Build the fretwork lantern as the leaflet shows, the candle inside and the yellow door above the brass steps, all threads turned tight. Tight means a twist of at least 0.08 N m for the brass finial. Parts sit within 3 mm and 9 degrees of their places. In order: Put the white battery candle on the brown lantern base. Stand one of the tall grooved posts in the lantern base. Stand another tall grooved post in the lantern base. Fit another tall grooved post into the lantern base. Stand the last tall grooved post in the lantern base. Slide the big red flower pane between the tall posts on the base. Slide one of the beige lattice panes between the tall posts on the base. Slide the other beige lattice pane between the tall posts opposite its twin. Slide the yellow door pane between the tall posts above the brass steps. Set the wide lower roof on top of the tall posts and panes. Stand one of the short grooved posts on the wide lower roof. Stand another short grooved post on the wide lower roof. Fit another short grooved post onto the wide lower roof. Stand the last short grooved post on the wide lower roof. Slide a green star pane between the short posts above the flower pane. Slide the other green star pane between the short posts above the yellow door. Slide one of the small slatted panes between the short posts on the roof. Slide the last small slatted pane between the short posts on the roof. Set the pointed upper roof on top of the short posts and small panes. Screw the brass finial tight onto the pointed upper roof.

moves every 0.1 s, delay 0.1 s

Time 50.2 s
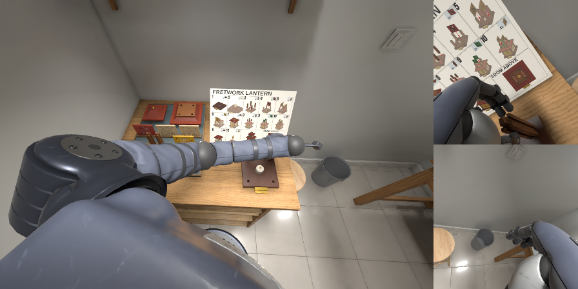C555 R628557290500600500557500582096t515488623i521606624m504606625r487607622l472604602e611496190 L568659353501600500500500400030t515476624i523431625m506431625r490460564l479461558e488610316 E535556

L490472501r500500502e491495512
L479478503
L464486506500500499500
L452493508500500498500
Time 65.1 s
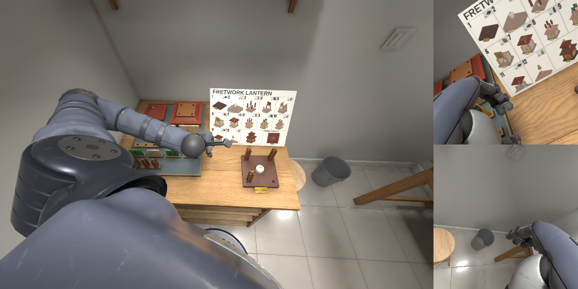C555 R628557290500600500557500582096t515488623i521606624m504606625r487607622l472604602e611496190 L491646345514599500498501400036t515479624i524428625m507428625r490460566l479460559e410574333 E535556

L450499523500499503500
L451499523500499503500
L451499523500500503500
L451499523500500504500
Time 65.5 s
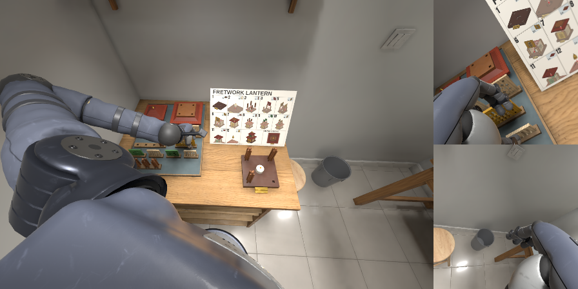C555 R628557290500600500557500582096t515488623i521606624m504606625r487607622l472604602e611496190 L469645355510600500499500400036t515479624i524428625m507428625r490460566l479460559e396559325 E535556

L450499523500500503500
L450499523500500503500
L450500523500500503500
L451500523500500503500
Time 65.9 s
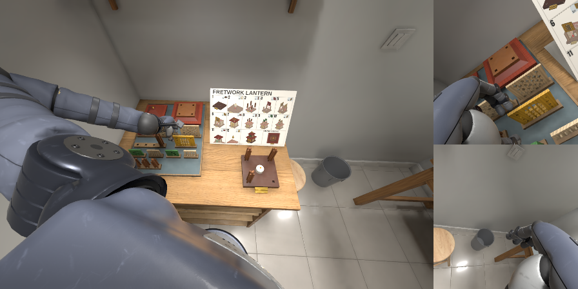C555 R628557290500600500557500582096t515488623i521606624m504606625r487607622l472604602e611496190 L447645365505600500499500400036t515479624i524428625m507428625r490460566l479460559e389546317 E535556

L453502522500499503500
L456506521500499503500
L467512516500500502500
L480516509
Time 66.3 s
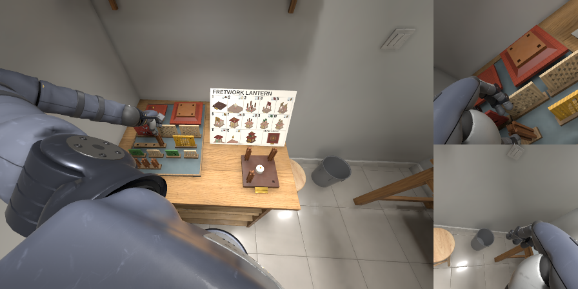C555 R628557290500600500557500582096t515488623i521606624m504606625r487607622l472604602e611496190 L427647374501600500499500400036t515479624i524428625m507428625r490460566l479460559e387540313 E535556

L492513503500500501500
L498505501
hold
hold
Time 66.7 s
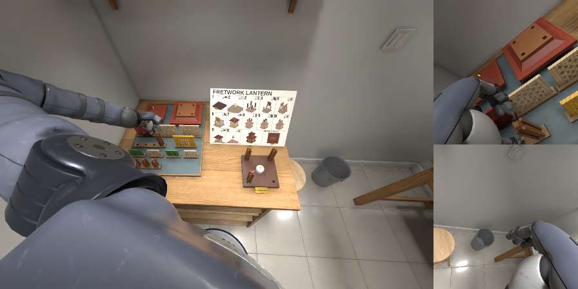C555 R628557290500600500557500582096t515488623i521606624m504606625r487607622l472604602e611496190 L424651376500600500499500400036t515479624i524428625m507428625r490460566l479460559e387542314 E535556

hold
hold
L500509500
L500517500
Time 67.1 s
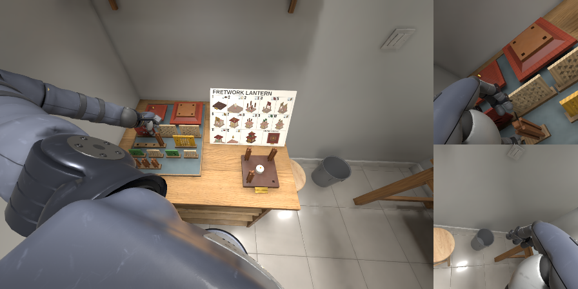C555 R628557290500600500557500582096t515488623i521606624m504606625r487607622l472604602e611496190 L424651376500600500499500400036t515479624i524428625m507428625r490460566l479460559e387542314 E535556

L500521500
L500522500
L500520500
L500516500
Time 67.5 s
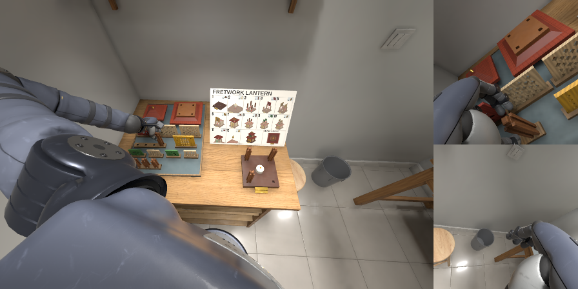C555 R628557290500600500557500582096t515488623i521606624m504606625r487607622l472604602e611496190 L424661376500600499499499400036t515479624i524428625m507428625r490460566l479460559e389547317 E535556

L500509500
hold
hold
L500500500t500496500i500504500m500504500
Lt500488500i500511500m500512500
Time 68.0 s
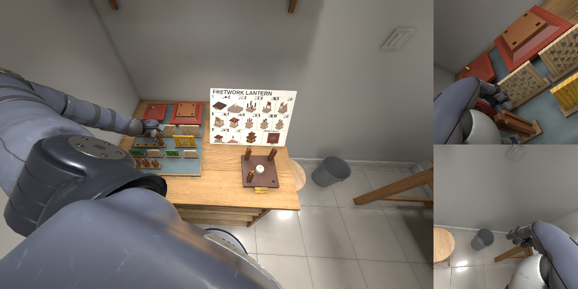C555 R628557290500600500557500582096t515488623i521606624m504606625r487607622l472604602e611496190 L424664376500600500499500400036t515479624i524428625m507428625r490460566l479460559e390551319 E535556

Lt500496500i500504500m500503500
Lt501492498i499503499m499503498r500500499l500500499
Lt500498500i500503500m500504500r499500500l500501500
Lm500504500
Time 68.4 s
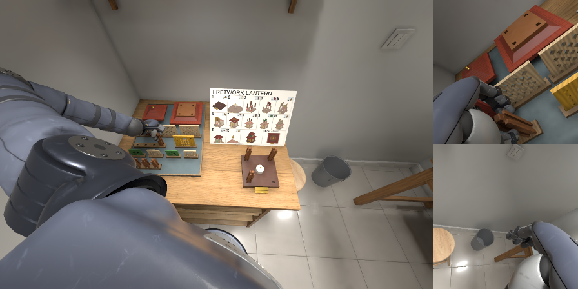C555 R628557290500600500557500582096t515488623i521606624m504606625r487607622l472604602e611496190 L424664376500600500499500400021t515471624i524435625m506434625r490460566l479460559e390551319 E535556

Lt500504501m500504501
Lt500495498m500501499r500500499
Lt502484495i499506498m500505498r501500497l500499498
Lt502476491i498509496m499508495l501500497
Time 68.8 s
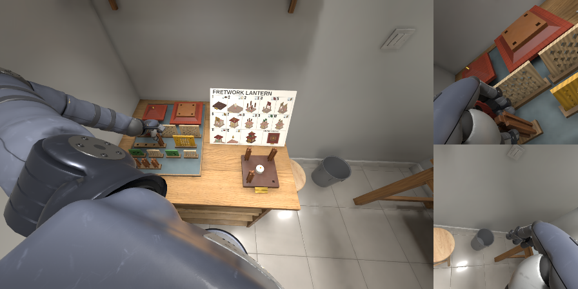C555 R628557290500600500557500582096t515488623i521606624m504606625r487607622l472604602e611496190 L424664376500600500499500400017t515471624i524438625m506438625r490460566l479461559e390551319 E535556

L500499500i498510496m499510495r500500497l501500497
L500493499t502478492i498512496m499511495r500500497l501499498
L501485499r500500497l501500498
L502476499r500500497l500500498
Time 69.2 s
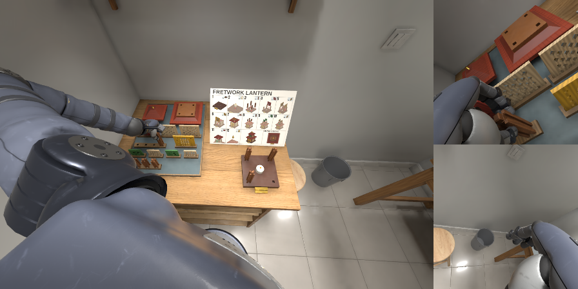C555 R628557290500600500557500582096t515488623i521606624m504606625r487607622l472604602e611496190 L424663376500600500499500400014t515467623i523438625m506438624r490460562l479461556e390550318 E535556

L506469497r500500497l500500498
L517467491
L529469485t502480493i499511496m500510496r500499498l500499498
L539478480
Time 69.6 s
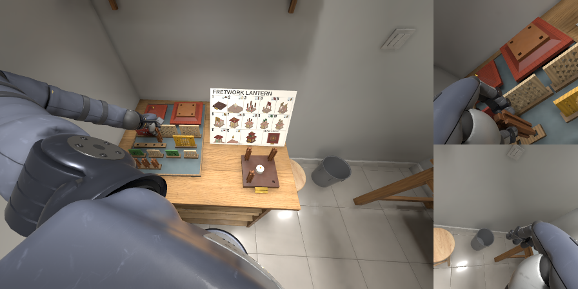C555 R628557290500600500557500582096t515488623i521606624m504606625r487607622l472604602e611496190 L428651374500600500499500400013t515467623i523438625m506438624r490460559l479460553e387542314 E535556

L545488477
L549495477t502481494i498510497m500509497r499499499l500499499
L549497479t502482494i498509497
L550498481r500499499l500499499
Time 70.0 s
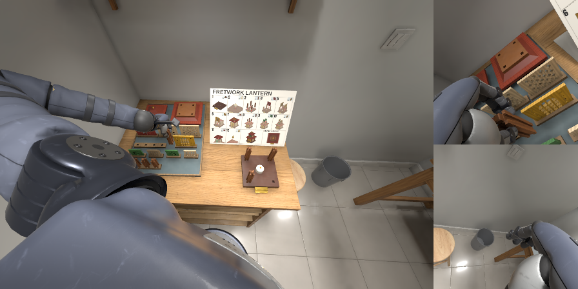C555 R628557290500600500557500582096t515488623i521606624m504606625r487607622l472604602e611496190 L446644365500600500499500400014t515467623i524439625m506438625r490459557l479459552e388544316 E535556

L551497482t501484494m499509496r500499499
L552497484t501485495i499509497m499508496e525534524
L553498486i499508497r500499499
L553497488
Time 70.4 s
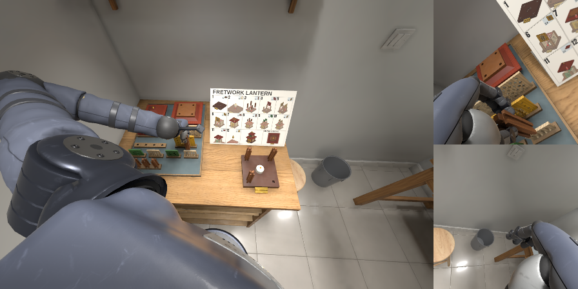C555 R628557290500600500557500582096t515488623i521606624m504606625r487607622l472604602e611496190 L468643357500600500499500400014t515467624i524438625m506438625r490458556l478458551e396558325 E535556

L552498487t502484495
L552497488
L552497487t502482494i499509498m499509497e548531520
L552497485e551528518
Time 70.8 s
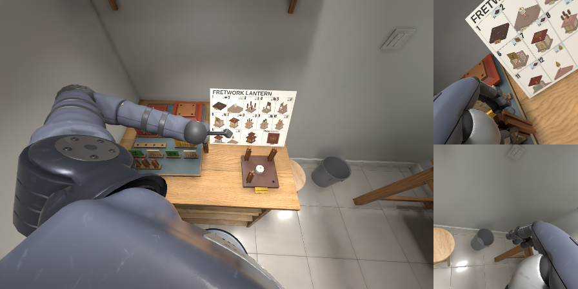C555 R628558290500600500557500582096t515488623i521606624m504606625r487607622l472604602e611496190 L490643352500600500499500400014t515468624i524438625m506438625r490457556l478458551e412574334 E535556

L552497483e553526514
L552497482t501484494m500508496e554524509
L551497482t501485495i498508497e555521505
L550497481t501486496i498507497m500507497e556518502
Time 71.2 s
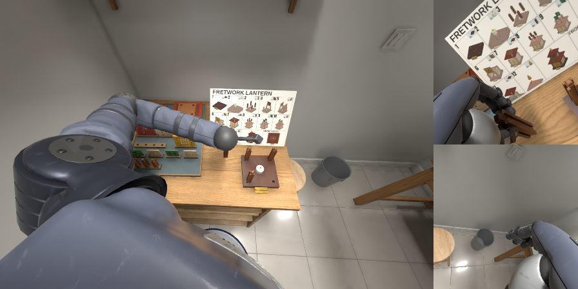C555 R628557290500600500557500582096t515488623i521606624m504606625r487607622l472604602e611496190 L513641345500600499499499400014t515467624i524438626m506438625r490457556l478458551e435585341 E535556

L550497480e556515499
L550497480e555513495
L550497479t501484495i499508498e554510491
L549499479e553508488
